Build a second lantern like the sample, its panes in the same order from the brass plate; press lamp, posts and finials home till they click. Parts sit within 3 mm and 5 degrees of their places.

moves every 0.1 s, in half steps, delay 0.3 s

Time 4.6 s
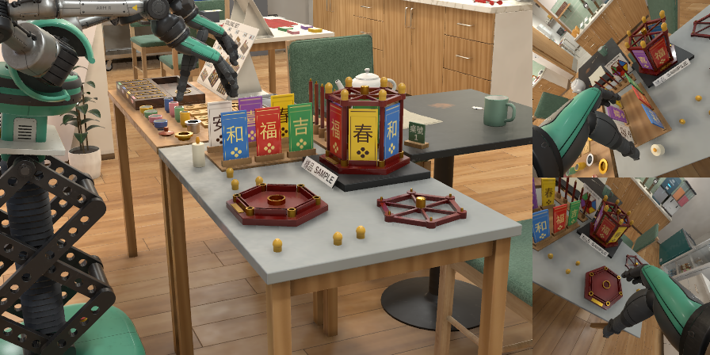C519 R462588658500600500594500534096t515488623i521606624m504606625r487607622l472604602e361538617 L461588754501600499406500465096t515512623i521394624m504394625r487393622l472396602e397556820

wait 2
Ri501500500r500489501l500498501
Ri502500500m501500500r500458494l502476507
Ri502500500m502500500r502437467l506446496
Rm502500500r503451448l507440468
Rl505463455
Rl501490466
Rl500500486
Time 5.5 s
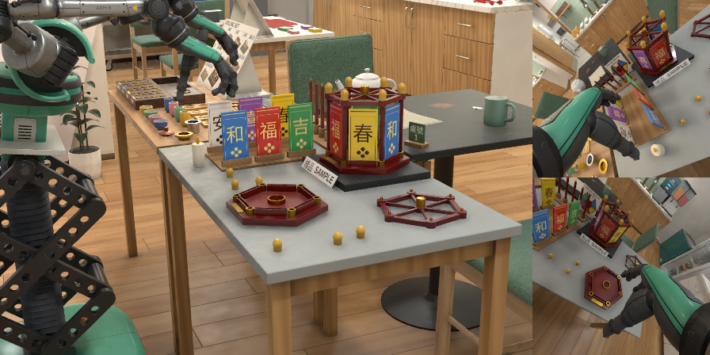C519 R462588658500600500594500534096t515488623i523605624m505606625r489549601l476561605e361538617 L461588754501600499406500465096t515512623i521394624m504394625r487393622l472396602e397556820

Ri500498501r500500495l500501494
R497504511t500506501i500491501m500494500 L496500510
R496510527t500511501i500486501m500488500 L490504527
R491518551500496500500t500512501i501488500m500488500 L481508552
R487526572500492500500t500513500i501490500m500488500 L476510575
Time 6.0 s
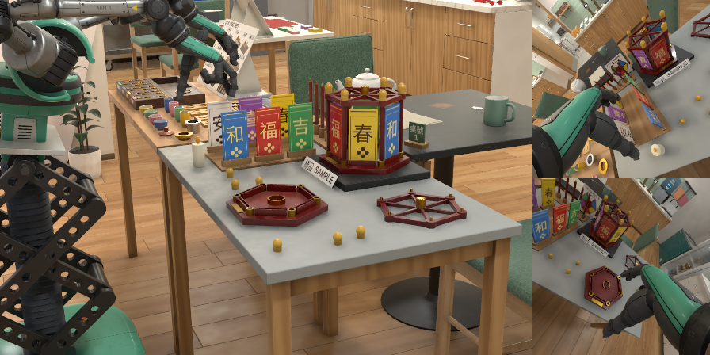C519 R462588658500600500594500534096t515488623i523604625m506606625r490540568l478539561e361538617 L461588754501600499406500466096t515512623i521394624m504394625r487393622l472396602e397556820

R484532589500488500500t500512500i500490500m500488500 L470512592
R482534599500482500500t500506500i500496500m500489500 L464514600e433516577
R481536606500478500500t500506500i500496500m500495500 L463514604e423514576
R481536606501474499500 L463514604
R482534607501472499500t501514499i499493499m500495499r500501498l500500498e583514502 L464516606
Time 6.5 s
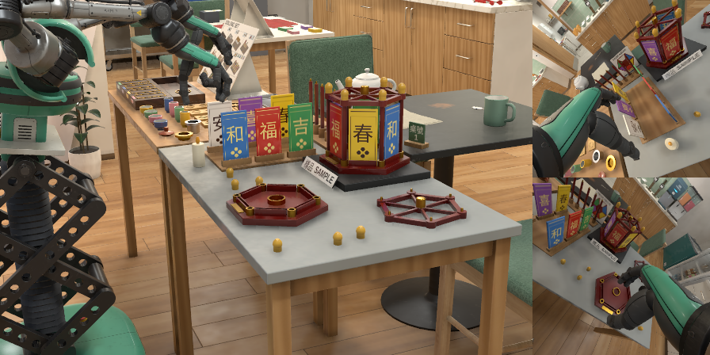C519 R459595674500600500592500540063t515507624i524584626m506586625r490540566l479539560e366537617 L455590770501600499406501465096t515512623i521394624m504394625r487393622l472396602e389559832

R482534607503468500500t499500500i500500499m500499500r500501500l501500500e595526505 L463516607500500503500
R482534602501468501500t500508499i500496499m500495499r500500499l500500499 L464514603
R485530593501470499500t500495500i500502500m500501500r500500501l500500501 L467510592
R487528586501470499500e585508529 L468512588
R487528589501468499500i500502501e576466554 L468514590
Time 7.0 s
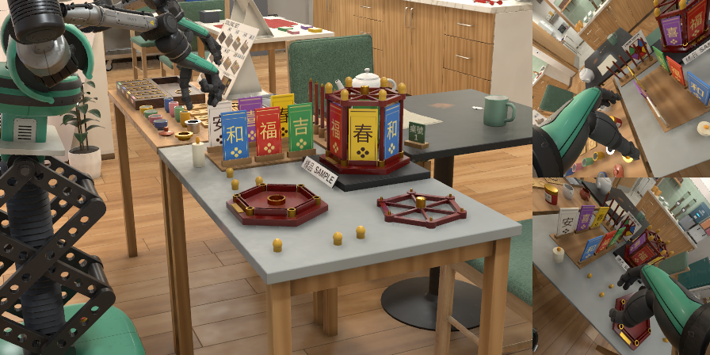C519 R455603698500600500581500558048t515517624i523579625m506580625r490541565l479539559e386539617 L447594794501600499406501465096t515512623i521394624m504394625r487393622l472396602e368564849

R484532595500464500500e575444575 L467512595
R482536602501462501500e577450590 L467512589
R482536602503460500500 L474510576
R484536597503460500500 L481508555
R485540593503460500500e572502587 L489504534
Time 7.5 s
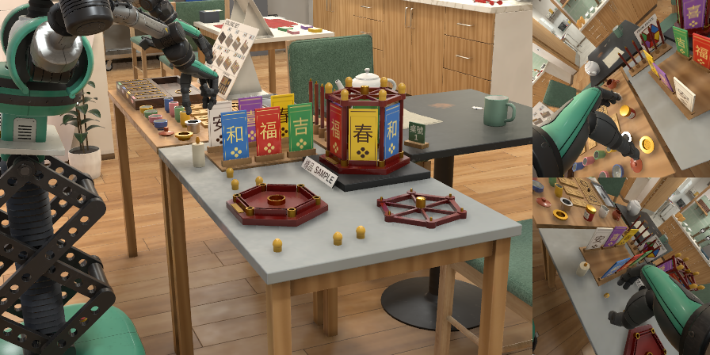C519 R452610721500600499562501578054t515512624i523581625m506581625r490540566l478539560e407537627 L439597818500600500406500466096t515512623i521394624m504394625r487393622l472396602e347568857

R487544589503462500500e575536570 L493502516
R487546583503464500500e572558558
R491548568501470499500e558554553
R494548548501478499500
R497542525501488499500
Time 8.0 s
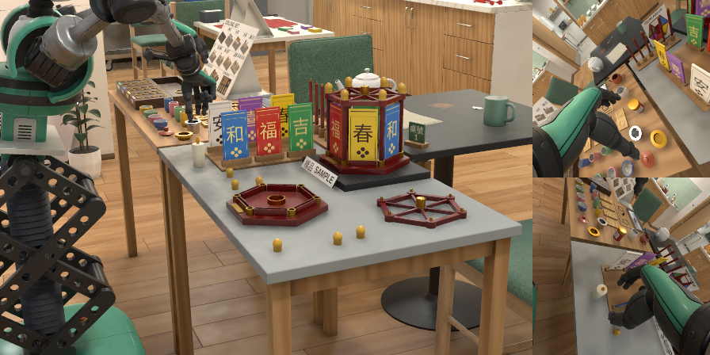C519 R447621748499600499530501595054t515512624i524581626m506581625r490540566l478539560e426534649 L435599831500600500406500466096t515512623i521394624m504394625r487393622l472396602e336569858

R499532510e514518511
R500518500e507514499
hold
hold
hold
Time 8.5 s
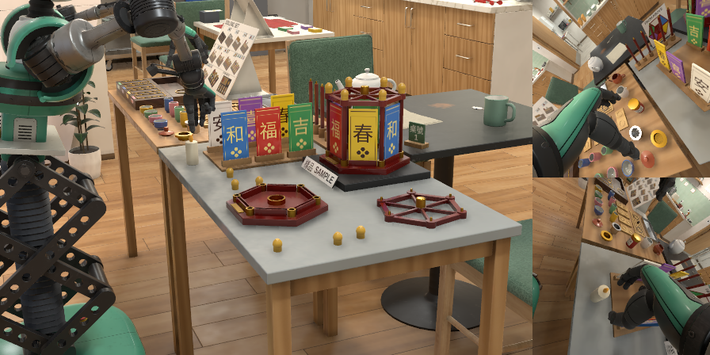C519 R446631757500600499517501599054t515512624i524581626m506581625r490540566l478539560e436543659 L435599831500600500406500466096t515512623i521394624m504394625r487393622l472396602e336569858

hold
R491496508
R483490520e506504511
R473484532e508506517
R467484538e508500526
R467492535e507494533
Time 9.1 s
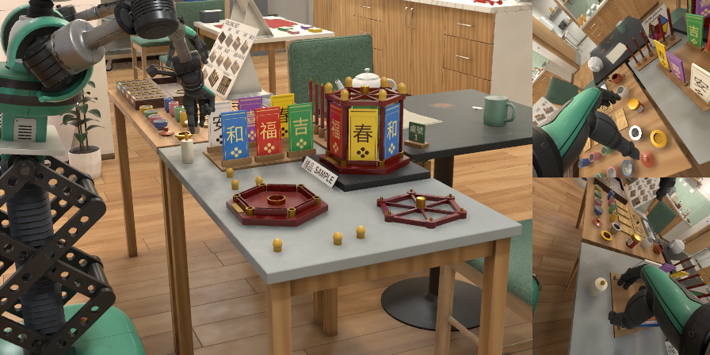C519 R446632757500600500517500598054t515512624i524581626m506581625r490540566l478539560e436544659 L435599830500600500406500465096t515512623i521394624m504394625r487393622l472396602e336569858

R473502530
R484512515
R494514506
R500510500
hold
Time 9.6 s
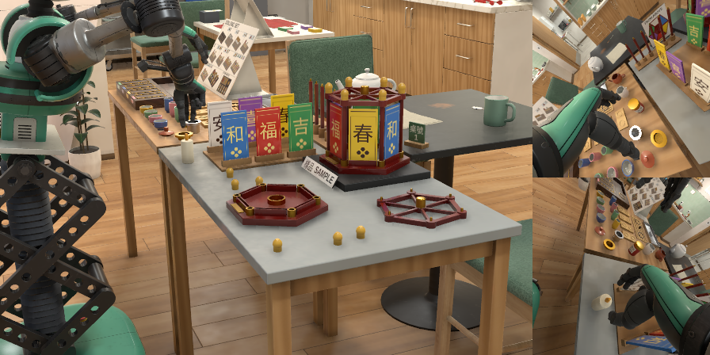C519 R439630766500600500517500599054t515512624i524581626m506581625r490540566l478539560e438544666 L435599831500600500406500465096t515512623i521394624m504394625r487393622l472396602e336569858

hold
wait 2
R499520499501500499500
R500542497
R499564496
R500568500
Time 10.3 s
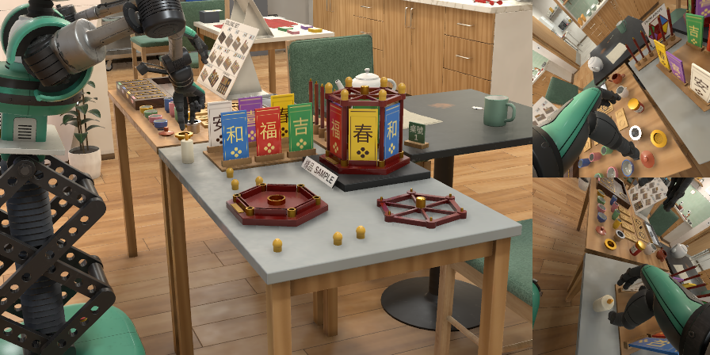C519 R438632766500600500517500599054t515512624i524581626m506581625r490540566l478539560e439544667 L435599831500600500406500465096t515512623i521394624m504394625r487393622l472396602e336569858

R497560500
R500540500
R501520499
R500506500
hold
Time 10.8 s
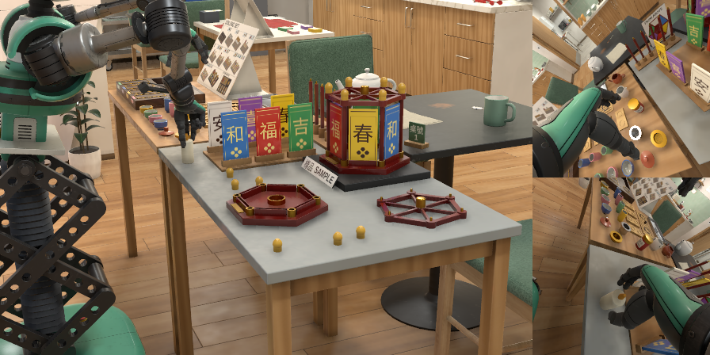C519 R438644766500600500517500599054t515512624i524581626m506581625r490540566l478539560e442553670 L435599831500600500406500465096t515512623i521394624m504394625r487393622l472396602e336569858

Rt500504501i500497500m500498501
Rt500506501i500495500m500496501
Rt500506500i500495500m500495500
Rt500505500i500495500m500494500
Rt500504500i500494500m500494500
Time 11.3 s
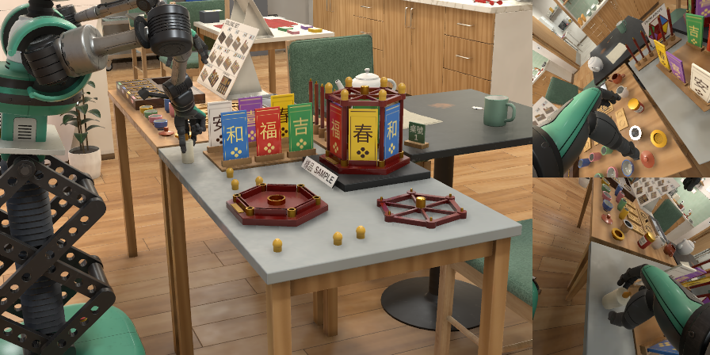C519 R438648766501600500517499599053t515513624i524580626m506581625r490540566l478539560e443555670 L435599831500600500406500465096t515512623i521394624m504394625r487393622l472396602e336569858

Rt500504500i500494500m500495500
Rt500504500i500494500m500494500
Rt499505500i500494500m500494500
Rt499505500i500494500m500495500
Rt500502499i500498499m500499499
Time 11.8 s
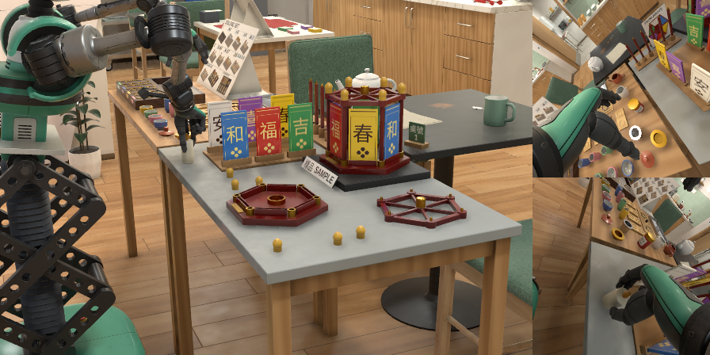C519 R438648766501600500517499599037t516520625i523572626m506573626r490540566l478539560e443555670 L435599831500600500406500465096t515512623i521394624m504394625r487393622l472396602e336569858

Rt502515496i499493498m500493497r500500499l500500499
Rt503529491i498487496m500487495r500500497l501500497
Rt504537486i498482494m500483493
Rr500500497l501501497
Rt504536485i497481493m499482492r500500497l501500497
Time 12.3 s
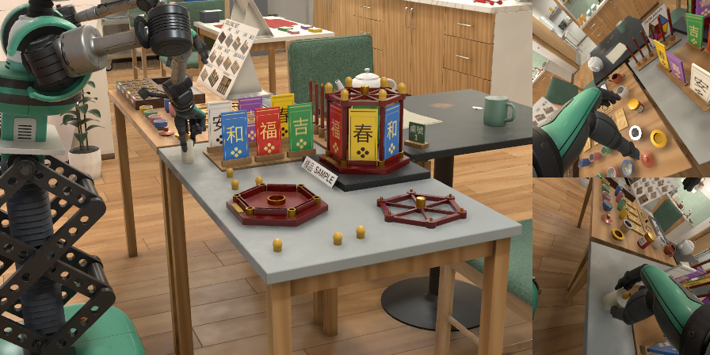C519 R438648766501600500517499599029t515524624i524567625m506567625r490540566l478539560e443555670 L435599831500600500406500465096t515512623i521394624m504394625r487393622l472396602e336569858

Rr500500497l500500498
Rr500500497l500500498
hold
R499488499i497480493r500501497l500501498
R499470499e494480491
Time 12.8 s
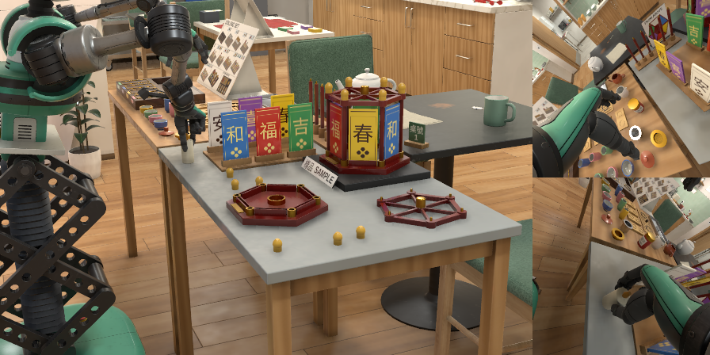C519 R438648766501600500517499599026t515526624i524566625m506567625r490540561l479539555e443555670 L435599831500600500406500465096t515512623i521394624m504394625r487393622l472396602e336569858

R503444497500502500500e487464484 Le500500500
R506422492500504500500r499501498l500501499
R514406477500510500500
R526406455500520500500
R540416435500528500500
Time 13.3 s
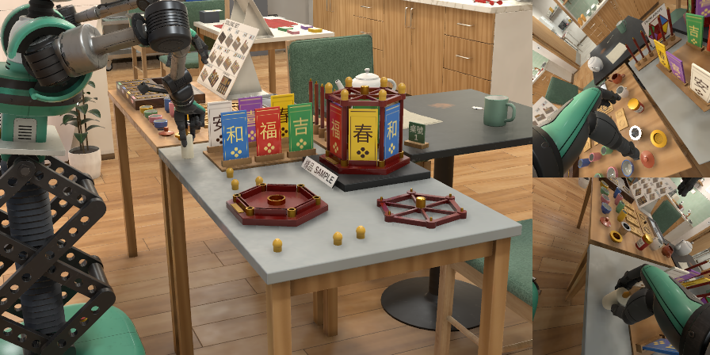C519 R438645766501600501517499598026t515526624i524566625m506567625r491541558l479540553e442552669 L435599831500600500406500465096t515512623i521394624m504394625r487393622l472396602e336570858

R550432420499536501500
R554448413499540501500
R556460408499540501500e455520409
R556472408499540501500e457530416
R557482407499542501500
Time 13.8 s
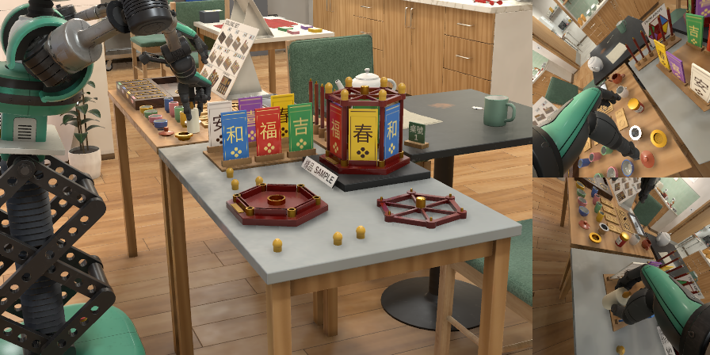C519 R444623756501600501532498595026t515526624i524566625m506567625r490542556l478541552e432541652 L435599831500600500406500466096t515512623i521394624m504394625r487393622l472396602e336569858

R558486408497542500500
R557490407497542500500
R557496407497542500500
R558500406499542499500
R558504406500542500500
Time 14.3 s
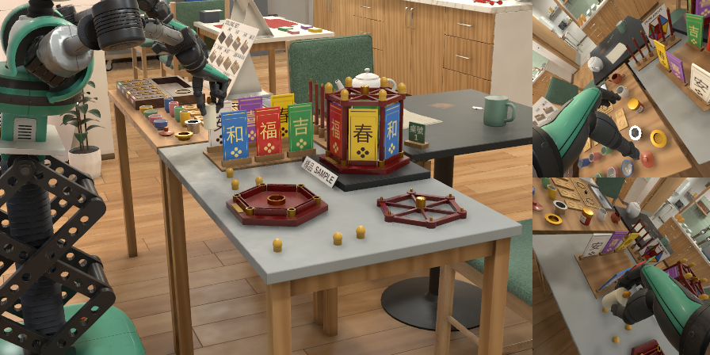C519 R459614731500600501565499576026t515526624i524566625m506567625r490542556l478541552e421548632 L435599830500600500406500466096t515512623i521394624m504394625r487393622l472396602e336569858

R558508406499542501500
R560512407497542500500
R560514407497540500500
R557518407497542500500t505535486r500501499l500501499
R557522404497542500500
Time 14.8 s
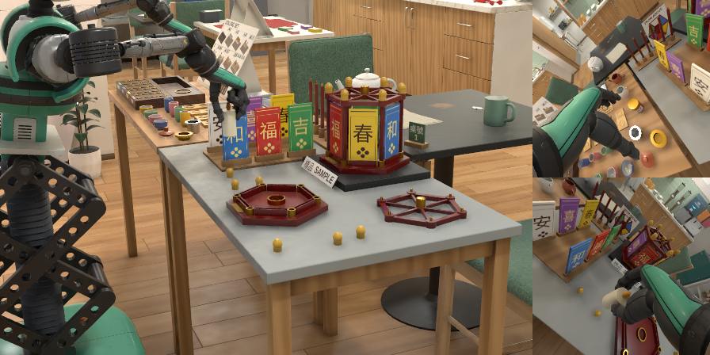C519 R473614708500600502588499548026t515526624i524566625m506567625r490542556l478541552e411560620 L435599830500600500406500466096t515512623i521394624m504394625r487393622l472396602e336569858

R558526406499542499500
R558532406499542499500
R556540408497542500500
R553550411497540500500
R544556425499532499500
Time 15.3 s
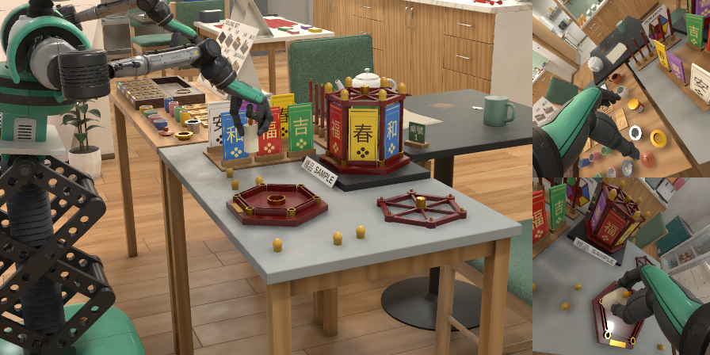C519 R487619685500600501599500515026t516526624i524566625m506567625r490543555l478542551e406569616 L435599830500600500406500465096t515512623i521394624m504394625r487393622l472396602e336569858

R533560445499524499500e513492507
R520556469499514499500e514492509
R507544487e513494507
R500526497e506498503
R497510500500500500500e501498501
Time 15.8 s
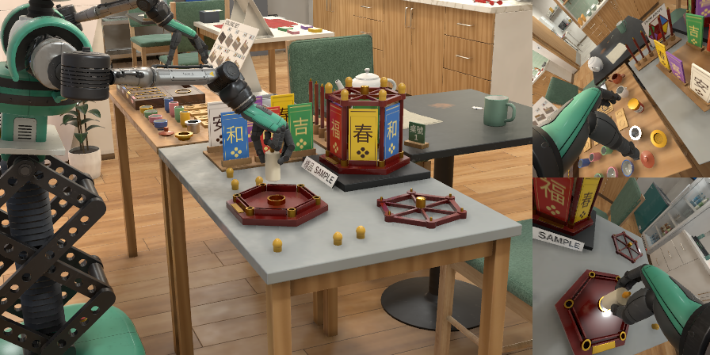C519 R499631665500600501599500486026t516526624i524566625m506567625r490543555l478542551e407569617 L435599830500600500406500465096t515512623i521394624m504394625r487393622l472396602e336569858

Re501500501
R500500500
hold
hold
R500498500
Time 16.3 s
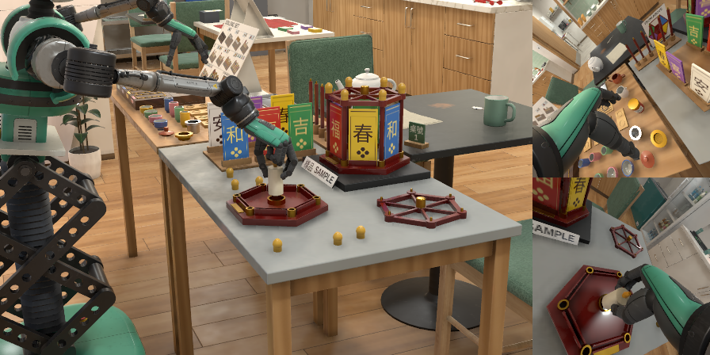C519 R499638664500600501599500483026t516526624i524566625m506567625r490543555l478542551e408568617 L435599830500600500406500465096t515512623i521394624m504394625r487393622l472396602e336570858

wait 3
R500504500499500499500
R499508499497500497500
R497512500
R497514500
R500516500
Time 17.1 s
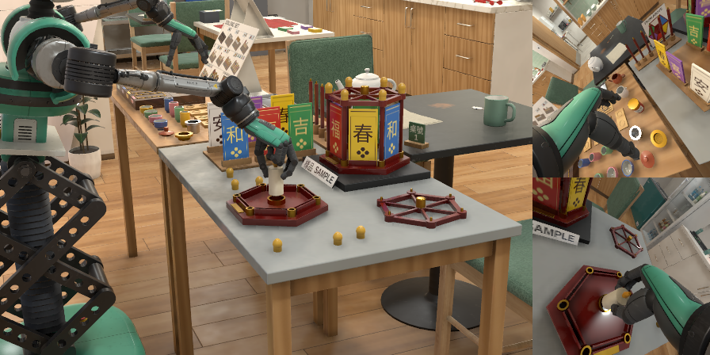C519 R500638664501600500599500483026t516526624i524566625m506567625r490543555l478542551e409568618 L435599830500600500406500465096t515512623i521394624m504394625r487393622l472396602e336570858

R501516499
hold
hold
hold
hold
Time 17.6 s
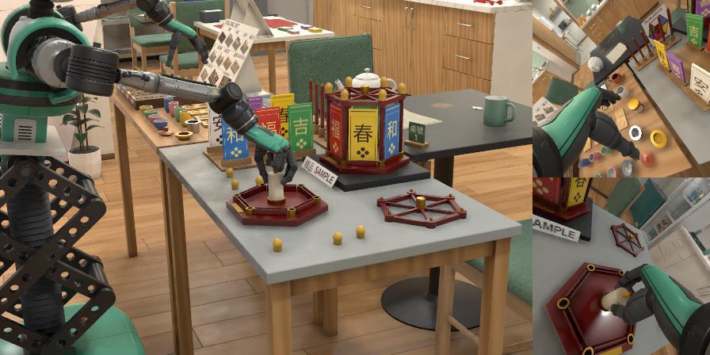C519 R500642663501600499599498483026t516526624i524566625m506567625r490543555l478542551e410567618 L435599830500600500406500465096t515512623i521394624m504394625r487393622l472396602e336570858

hold
R499508501
R497518500
R499522499
R499526499
hold
R499524496t503536485i497481494
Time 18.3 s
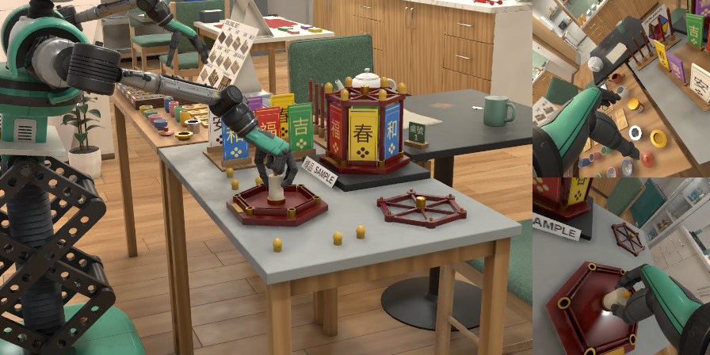C519 R500643664502600499599498483026t516526624i524566625m506567625r490543555l478542551e410566619 L435599830500600500406500466096t515512623i521394624m504394625r487393622l472396602e336570858

R499524499
hold
hold
R497514497
R497506497
R499500499
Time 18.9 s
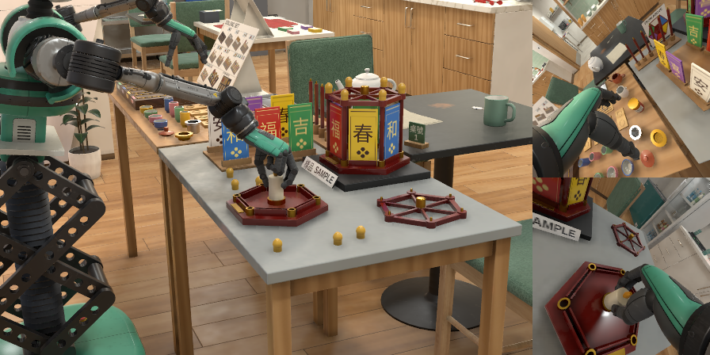C519 R500643664502600499598497483026t515526624i524566625m506566625r490543555l478542551e411566619 L434599831500600500406500466096t515512623i521394624m504394625r487393622l472396602e336570858

R499494499500500500500
hold
hold
hold
hold
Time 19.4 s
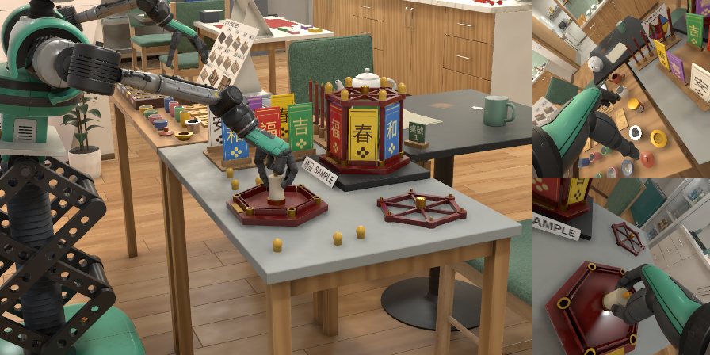C519 R500643663501600499598498483026t515526624i524566626m506567625r490543555l478542551e410567619 L435599831500600500406500465096t515512623i521394624m504394625r487393622l472396602e336570858

R499498501
R499500501t503528491i498485496m500486495
Rt501510498i499495499m500495499
R500502500t500499500i500501500m500501500
Rt500499500i500501500
Rt500499500i500502500m500502500
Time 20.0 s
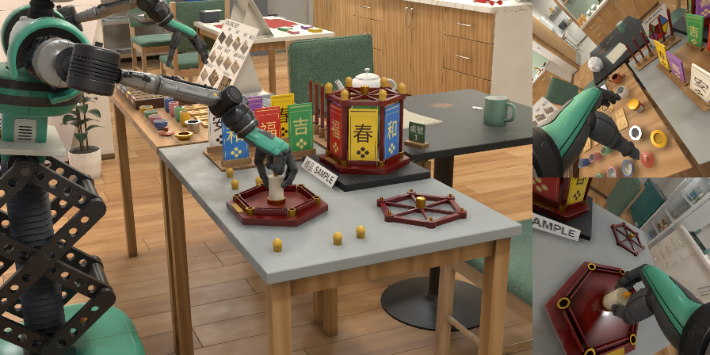C519 R500643663502600499598498483026t515526624i525566626m506567625r490543555l478542551e410567618 L435598830500600500406500466096t515512623i521394624m504394625r487393622l472396602e336570858

Rt500498500i500502500m500502500
Rt500495500i499506500m500505500r500499502l500499501
Rt500490499i499510499m500511499l501497503
Rt500492500m500509500r500498506l501497504
Rm500505500r500499504l500500504
Rt500499500i500502500l500500503
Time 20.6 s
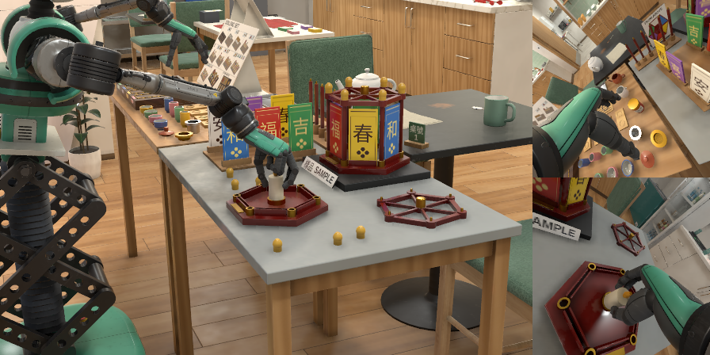C519 R500643663502600499598498483035t515521624i524571626m506571626r490542556l478542551e410567619 L435599830500600500406500465096t515512623i521394624m504394625r487393622l472396602e336570858

Rr500501504
Rl500500502
Rl501500502
Rr500500502
Rl501500501
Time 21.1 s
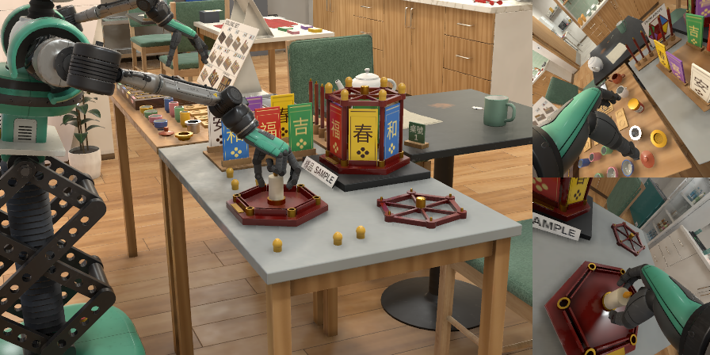C519 R500643663502600499598498483051t515514624i524579625m506580625r490541562l478540556e410567619 L435599830500600500406500465096t515512623i521394624m504394625r487393622l472396602e336570858

Rr500499501l500500501
hold
R499490499l500499501
R499476499
R499456501
R499438501
R500428500
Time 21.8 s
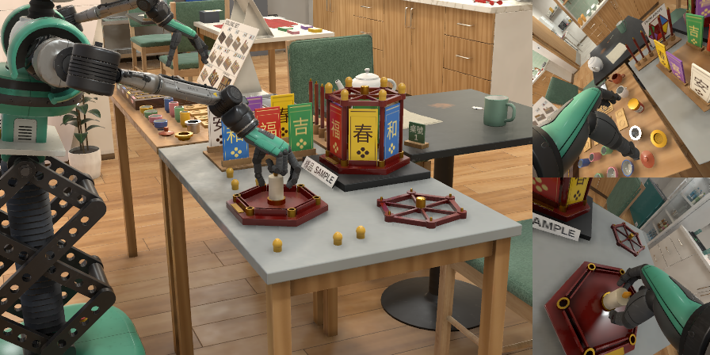C519 R500643663502600499598498483050t515514624i524579625m506580625r490540566l478539559e410567618 L435599831500600500406500465096t515512623i521394624m504394625r487393622l472396602e336570858

R501430499
R500442500
R500460500
R500476500
R500490500
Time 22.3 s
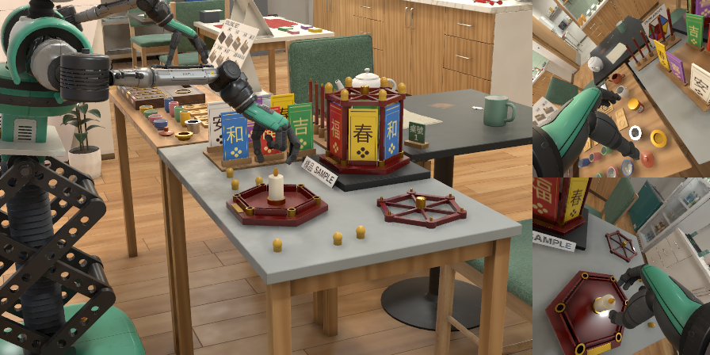C519 R500627663502600500598498483050t515514624i524579625m506580625r490540566l478539559e406570616 L435599830500600500406500465096t515512623i521394624m504394625r487393622l472396602e336570858

hold
hold
B500500499
B503497493
B507491480
B512484464
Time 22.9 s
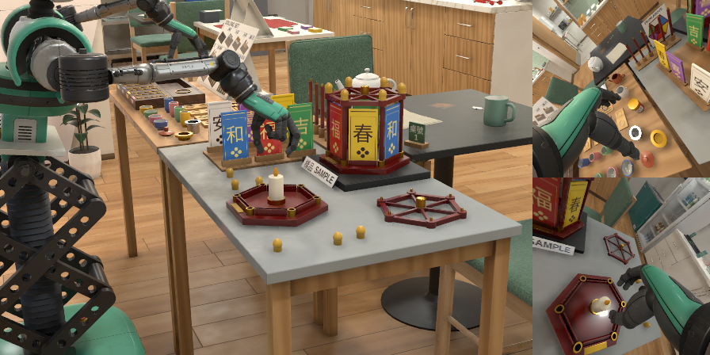C519 R499623663502600499598498483050t515514624i524579625m506580625r490540566l478539559e406570616 L435599830500600500406500465096t515512623i521394624m504394625r487393622l472396602e336570858

L507500493501500501500 B516477450
B520471439
B522467430
B523465423
B524464420
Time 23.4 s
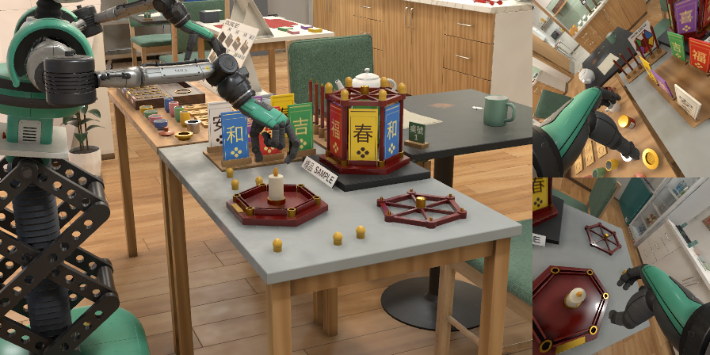C519 R498623642502600499596498472050t515514624i524579625m506580625r490540566l478539559e402570607 L453599815500600500403500476096t515512623i521394624m504394625r487393622l472396602e354570854

L497498500 B524464421
B523465426
B521469433
B519474443
B515480455
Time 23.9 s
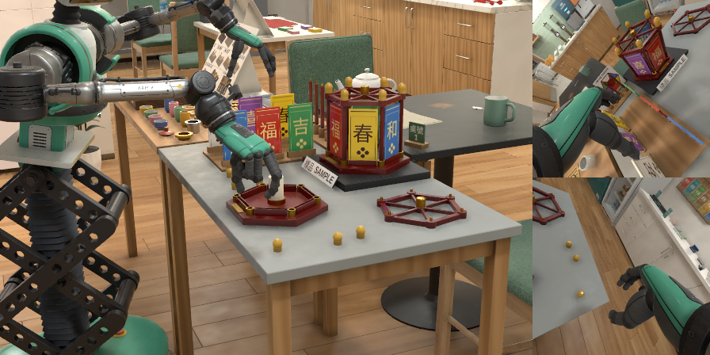C519 R487623589501600499585498448050t515514624i524579625m506580625r490540566l478539559e384570582 L488599768500600500400500502096t515512623i521394624m504394625r487393622l472396602e402570833

B510486470
B504494485
hold
hold
hold
